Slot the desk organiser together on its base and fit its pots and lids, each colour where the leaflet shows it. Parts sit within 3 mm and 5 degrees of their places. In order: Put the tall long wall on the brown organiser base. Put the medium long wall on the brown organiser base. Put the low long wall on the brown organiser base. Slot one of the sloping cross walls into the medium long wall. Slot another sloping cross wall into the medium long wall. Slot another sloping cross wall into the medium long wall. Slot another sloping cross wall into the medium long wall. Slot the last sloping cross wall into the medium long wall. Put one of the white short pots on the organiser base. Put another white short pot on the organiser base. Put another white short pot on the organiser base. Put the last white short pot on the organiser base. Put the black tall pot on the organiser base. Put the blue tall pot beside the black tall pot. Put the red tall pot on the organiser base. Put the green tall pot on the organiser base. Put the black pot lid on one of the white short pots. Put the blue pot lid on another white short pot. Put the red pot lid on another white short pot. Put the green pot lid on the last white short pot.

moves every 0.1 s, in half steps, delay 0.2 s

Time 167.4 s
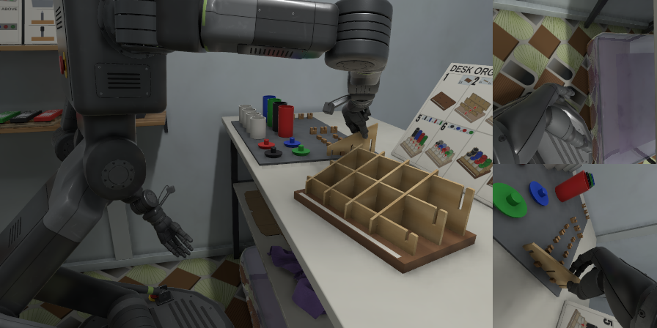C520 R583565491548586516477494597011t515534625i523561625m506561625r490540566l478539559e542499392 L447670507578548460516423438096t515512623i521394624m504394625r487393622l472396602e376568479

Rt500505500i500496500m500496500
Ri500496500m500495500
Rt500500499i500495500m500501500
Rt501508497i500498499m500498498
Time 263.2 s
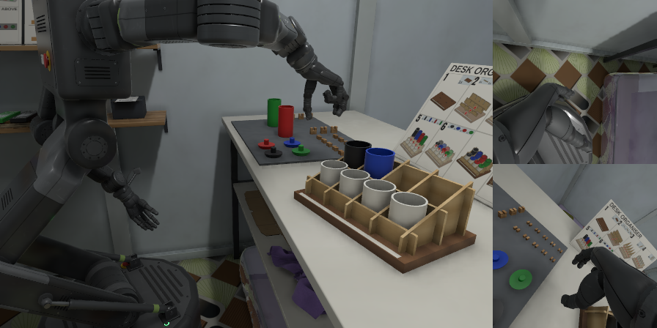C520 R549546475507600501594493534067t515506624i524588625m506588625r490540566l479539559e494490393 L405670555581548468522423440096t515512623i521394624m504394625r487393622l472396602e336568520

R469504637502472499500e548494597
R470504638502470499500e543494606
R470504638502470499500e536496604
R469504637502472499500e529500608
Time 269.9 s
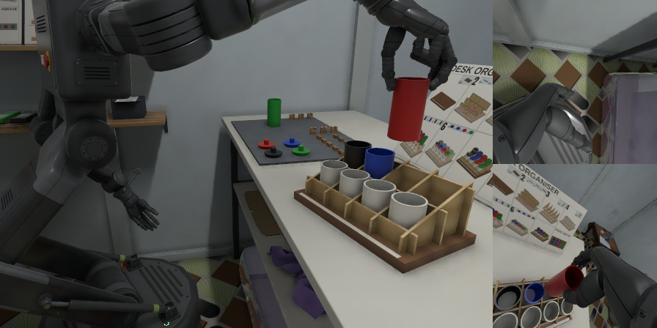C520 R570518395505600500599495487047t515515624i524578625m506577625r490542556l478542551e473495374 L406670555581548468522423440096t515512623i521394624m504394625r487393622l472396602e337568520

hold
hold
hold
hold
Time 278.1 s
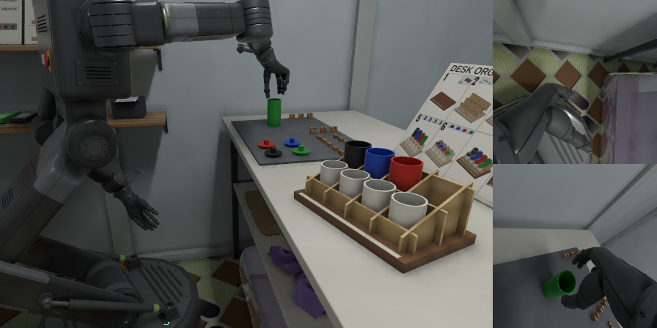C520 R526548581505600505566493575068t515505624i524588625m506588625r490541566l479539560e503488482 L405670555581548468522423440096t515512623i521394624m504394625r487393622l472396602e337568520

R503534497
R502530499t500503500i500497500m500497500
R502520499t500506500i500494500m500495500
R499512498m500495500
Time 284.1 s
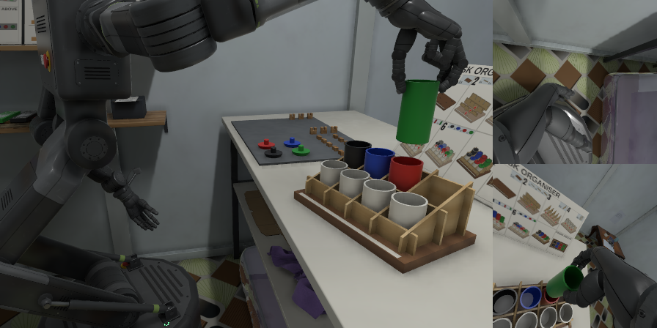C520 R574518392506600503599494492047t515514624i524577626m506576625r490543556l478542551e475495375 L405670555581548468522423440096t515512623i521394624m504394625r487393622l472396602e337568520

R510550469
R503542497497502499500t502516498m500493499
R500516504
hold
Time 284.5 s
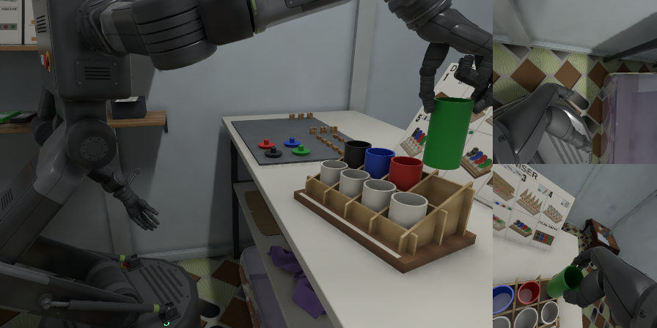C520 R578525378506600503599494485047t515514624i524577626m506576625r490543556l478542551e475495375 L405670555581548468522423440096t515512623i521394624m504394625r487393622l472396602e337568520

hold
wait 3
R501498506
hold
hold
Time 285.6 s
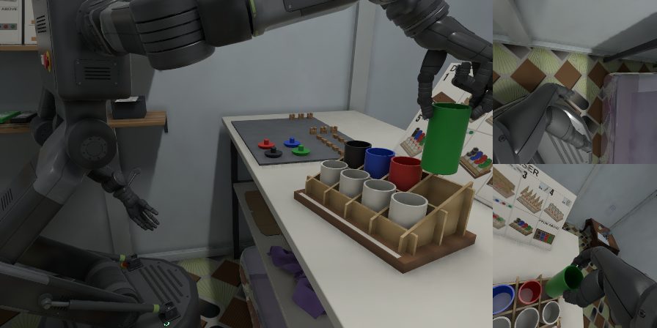C520 R578526379506600502599494485047t515514624i524577626m506576626r490543556l478542551e474495375 L405670555581548468522423440096t515512623i521394624m504394625r487393622l472396602e337568520

R502540504
R502540504499500498500
R499538503e496510500
R499540503
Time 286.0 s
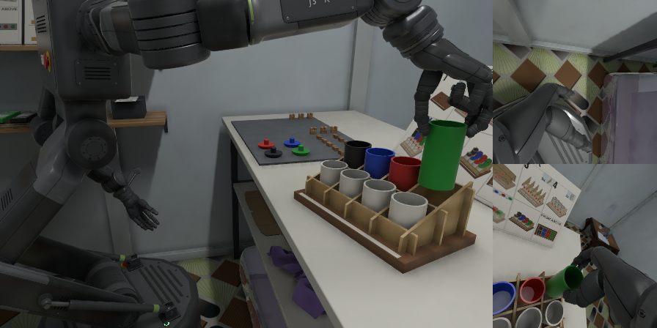C520 R578534379506600500599494485047t515514624i524577626m506576626r490543556l478542551e474495374 L405670555581548468522423440096t515512623i521394624m504394625r487393622l472396602e337568520

R502540504
R501542502
R499540503
R499538503
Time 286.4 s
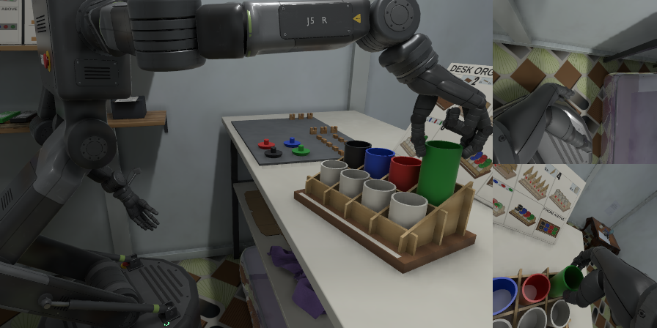C520 R578543379507600500599493485047t515514624i524577626m506576626r490543556l478542551e473497374 L405670555581548468522423440096t515512623i521394624m504394625r487393622l472396602e337568520

R499538503
R501530502
R502520504
R500508504
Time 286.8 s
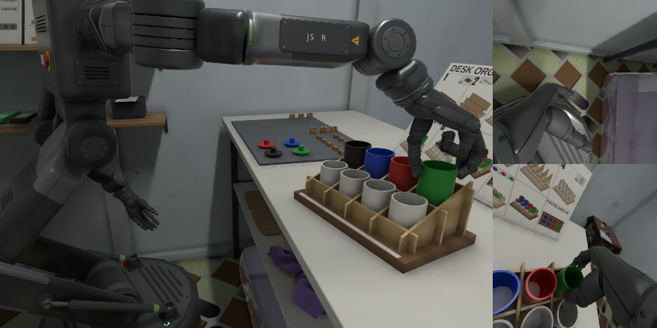C520 R578551379507600500599493485047t515514624i524577626m506576626r490543556l478542551e473497374 L405670555581548468522423440096t515512623i521394624m504394625r487393622l472396602e337568520

hold
hold
hold
R501498502t500512499i499494499m500495499
Rt500504500i500498500m500498500
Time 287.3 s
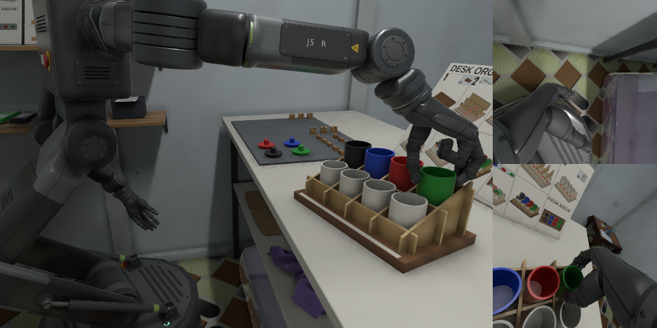C520 R578553379507600500599493485047t515514625i524577626m506576626r490543556l478542551e473496374 L405670555581548468522423440096t515512623i521394624m504394625r487393622l472396602e337568520

Rt500499500i500501500m500501500
Rt500499500i500502500m500501500
Rt500498500i500502500m500502500
Rt500498500i500502500m500502500
Rt500495500i500505500m500507500r500499502l500499501
Rt500496500i500506500m500507500r500497503
Rr500498506l501498505
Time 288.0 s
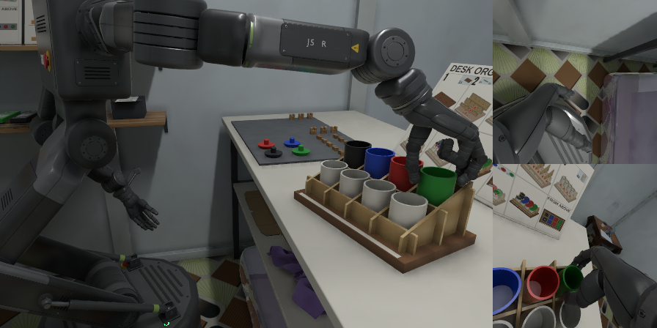C520 R578553379507600500599493485053t515511625i524580626m506579626r490543556l478542551e473496374 L405670555581548468522423440096t515512623i521394624m504394625r487393622l472396602e337568520

Rr500499504l501499503
Rr500500503l501499506
Rr500500502
Rt500501500r500500502l500499504
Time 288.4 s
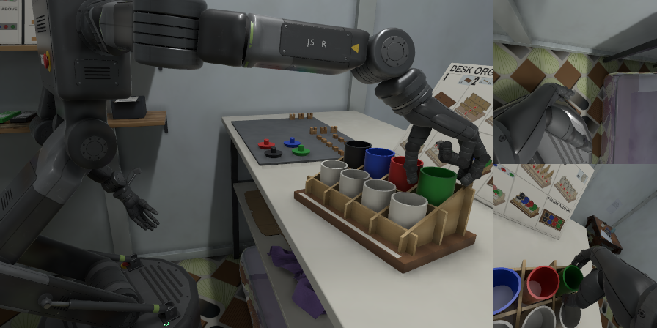C520 R578553379507600500599493485062t515508625i524585626m506585626r490540561l478540555e473496374 L405670555581548468522423440096t515512623i521394624m504394625r487393622l472396602e337568520

Rr500500502l500500502
Rr500500502
Rr500500502
R499482503r500500502
R499450503
R492428521500496500500
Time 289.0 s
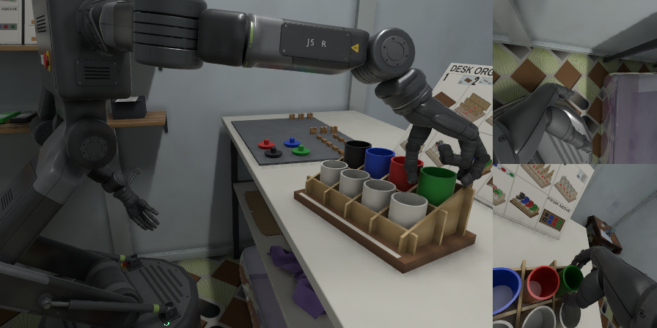C520 R578553379507600500599493485062t515508625i524585626m506585626r490540565l478539559e473496374 L405670555581548468522423440096t515512623i521394624m504394625r487393622l472396602e337568520

R477426552500488500500
R462450587499478503500t500505500i500495500m500494500e478512490
R451486612499470503500t500510500i500489500m500488500e478516490
R445514626499466503500t500511500i500489500m500487500e481514491
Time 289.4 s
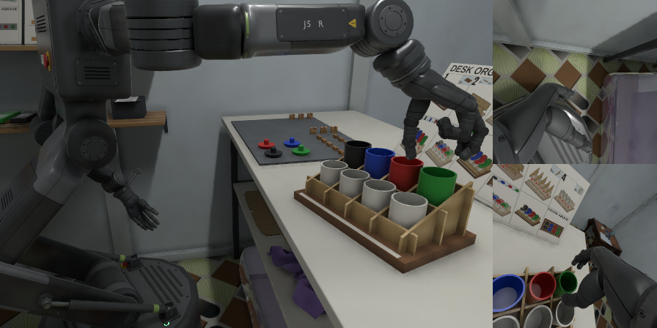C520 R576541384507600500599493488062t515508625i524585626m506585626r490540566l478540559e471497373 L405670555581548468522423440096t515512623i521394624m504394625r487393622l472396602e337568520

R442524629499466503500t500510500i500488500m500487500e486506493
R442524631501466502500t500510500i500494500m500494500e495504498
R442524631501466502500t500503500i500494500m500496500
R442524631501466502500t500504500
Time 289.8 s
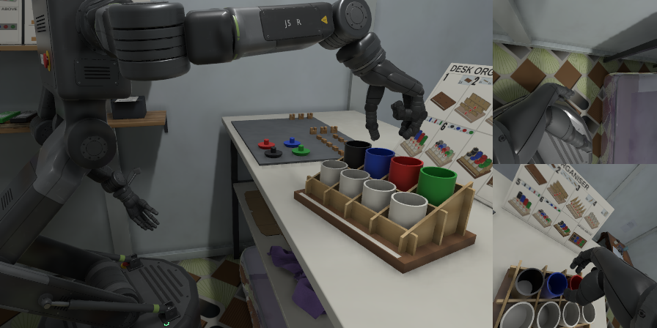C520 R565541407506600500599494510038t515519625i524573626m506572626r490540566l478540559e467499371 L405670555581548468522423440096t515512623i521394624m504394625r487393622l472396602e337568520

R441524632499466503500t500503499i499497499m500497499
R442524629499466503500t500502500i500499500m500499500
R442522631501466502500t500501500
R439522628501466502500m500501500
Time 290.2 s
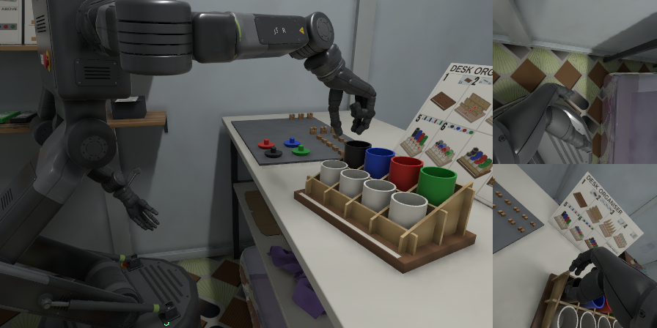C520 R553546433505600501594495533027t515525625i524567625m506567626r490540566l478540559e469498372 L405670555581548468522423440096t515512623i521394624m504394625r487393622l472396602e337568520

R434522626501466502500
R428522622501468502500
R420520615499470503500
R414524606498470501500
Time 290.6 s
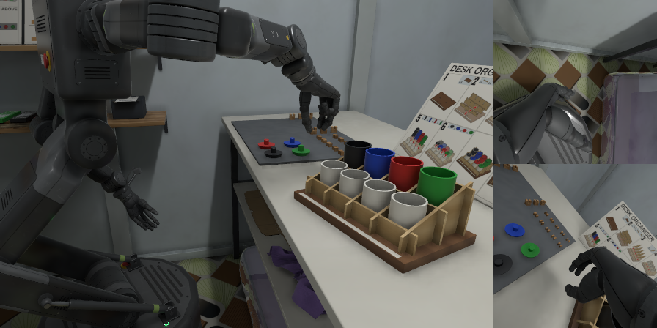C520 R540551460504600502583495555026t515526625i524567626m506567626r490540566l478540559e479494378 L405670555581548468522423440096t515512623i521394624m504394625r487393622l472396602e337568520

R412534603500472500500e558486555
R432548579501478502500e551490554
R463562545e536500541
R489558514501496502500e518506520
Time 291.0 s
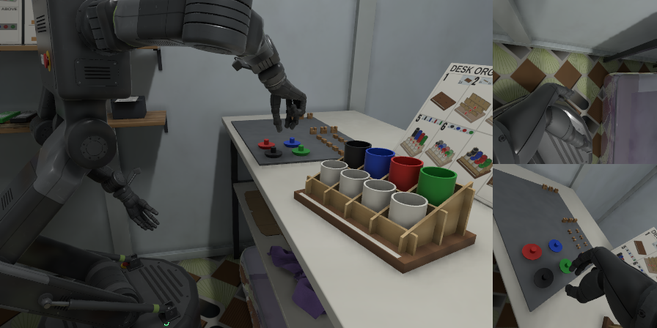C520 R523557481503600502570497571026t515526625i524567626m506567626r490540566l478540559e490491388 L405670555581548468522423440096t515512623i521394624m504394625r487393622l472396602e337568520

R498530501
hold
hold
hold
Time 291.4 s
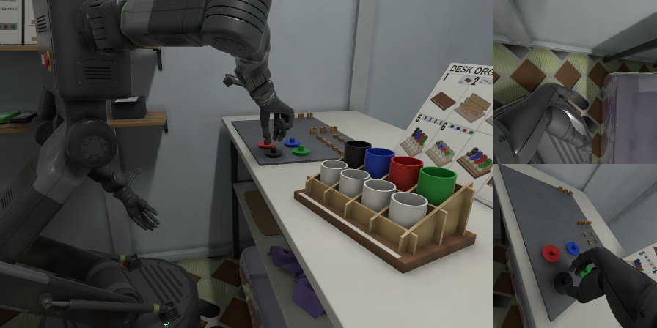C520 R518567487502600503566497575026t515526625i524567626m506567626r490540566l478540559e495491394 L406670555581548468522423440096t515512623i521394624m504394625r487393622l472396602e337568519

R502512504
R502524504
R501530502
R501526502t500504500i500496500m500497500
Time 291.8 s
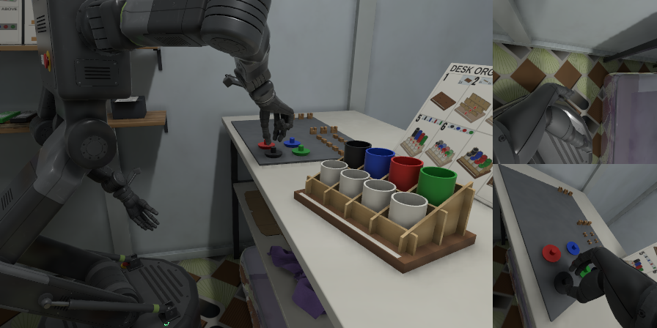C520 R518568487502600503566497575026t515526625i524567626m506567626r490540566l478540559e495492394 L405670555581548468522423440096t515512623i521394624m504394625r487393622l472396602e337568520

R501518502t500506500i500494500m500495500
R502510504t500506500i500494500m500495500
Rt500505500i500493500m500494500
Rt500505500i500494500m500495500
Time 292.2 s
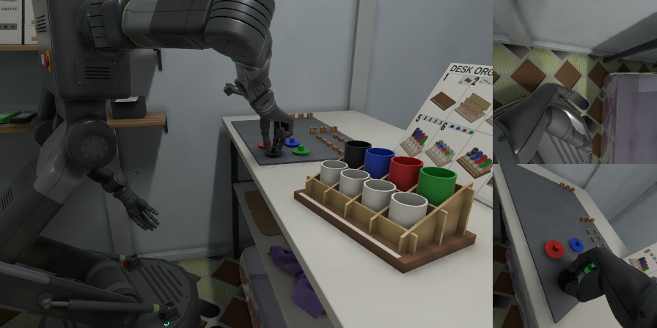C520 R518573487502600503566497575020t515529625i524564626m506565626r490540566l478540559e497493396 L405670555581548468522423440096t515512623i521394624m504394625r487393622l472396602e337568520

Rt500505500i499493500m500494500
Rt500501500m500494500
Rt500505498i499496498m500498498
Rt501511496i499495497m500497497r500500498l501500498
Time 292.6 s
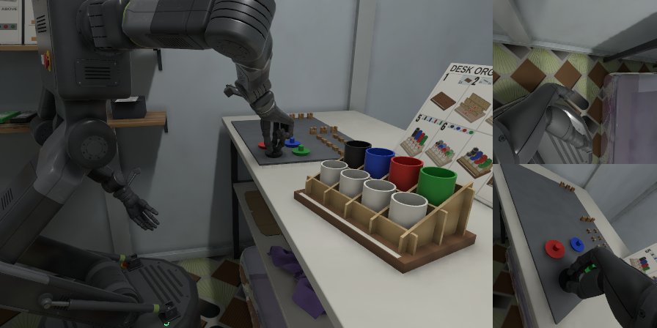C520 R518574487502600503566497575010t515534625i524558626m506559626r490540566l478540559e497493396 L405670555581548468522423440096t515512623i521394624m504394625r487393622l472396602e337568520

Rt501517494i499495497m500496497r500500497
Rt501515495i499494498l501500497
Rt501513496i498493498m500494498r500500497
R499496503r500500497l501500498
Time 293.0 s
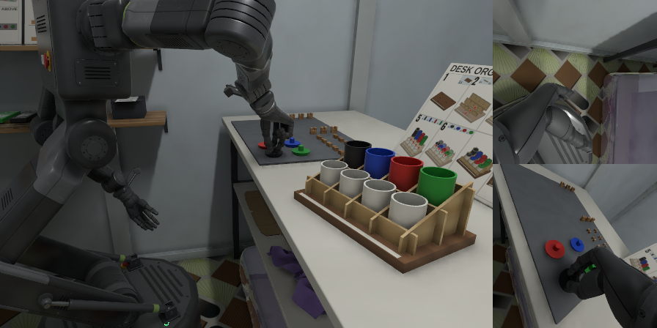C520 R518574487502600503566497575008t515535624i524557625m506558625r490540564l479540558e497493396 L405670555581548468522423440096t515512623i521394624m504394625r487393622l472396602e337568520

R499478503r500500497l500500498
R501462502
R501468502r500501497l500500498
R499486503
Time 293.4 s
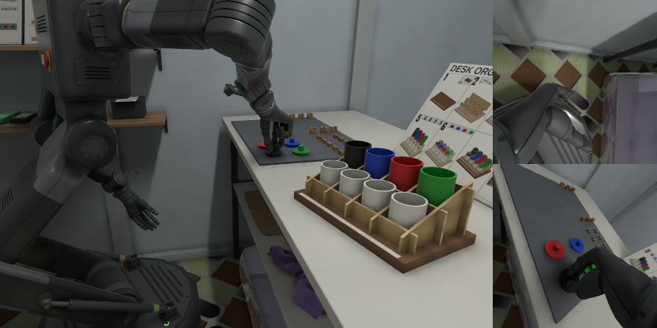C520 R518572487502600503566497575007t515535624i524557626m506559625r490540561l479540555e496493395 L405670555581548468522423440096t515512623i521394624m504394625r487393622l472396602e337568520

Rr500501497l500501498
hold
hold
R519490485500512500500r500501499l500501499
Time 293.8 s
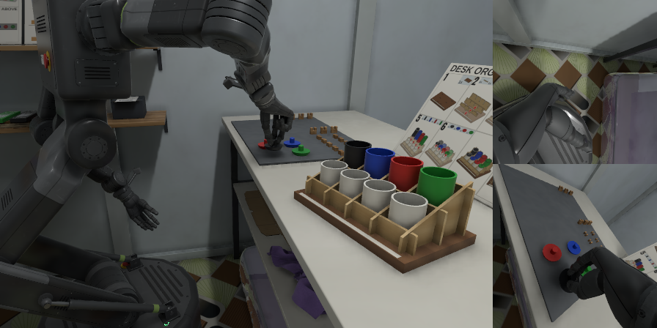C520 R518568487502600503566497575007t515535624i524557626m506558625r490541558l479540553e495492394 L405670555581548468522423440096t515512623i521394624m504394625r487393622l472396602e337568520

R537480466499524498500
R550474451500532500500
R554472445500536500500m499494497r499501499l500501499
R558470443500538500500
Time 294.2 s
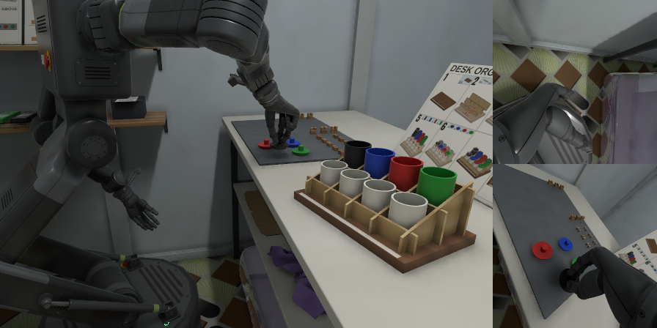C520 R523566482503600502574496568007t515535624i524557626m506558625r490541557l478541552e493492392 L405670555581548468522423440096t515512623i521394624m504394625r487393622l472396602e337568520

R554472445498538501500
R549472443498538501500
R542470442499538498500
R532470440499538498500
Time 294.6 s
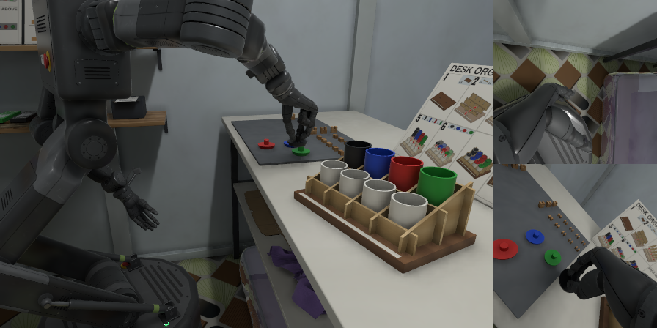C520 R534560470503600502589497546007t515535624i524557626m505558625r490542556l478542551e488492386 L405670555581548468522423440096t515512623i521394624m504394625r487393622l472396602e337568520

R523470439500538500500
R516472438498538501500
R512470438498538501500
R506470436498538501500
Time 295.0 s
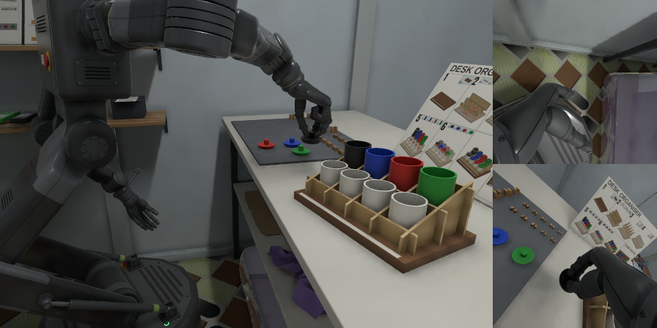C520 R540554457503600502598496520007t515535624i524557626m505558625r490542556l478542551e483493381 L405670555581548468522423440096t515512623i521394624m504394625r487393622l472396602e337568520

R504470437500536500500
R506472434497538499500e470514483
R506472436498538501500e474514485
R506472436498538501500e480512489
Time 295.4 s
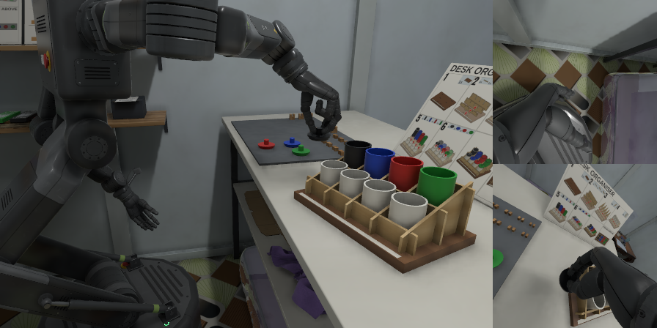C520 R542548443504600501600496493007t515535624i524557626m505558625r490542556l478542551e477494377 L405670555581548468522423440096t515512623i521394624m504394625r487393622l472396602e337568520

R506470436500538500500e479508487
R504472437498536501500e483510490
R506472436498536501500
R506476436498538501500
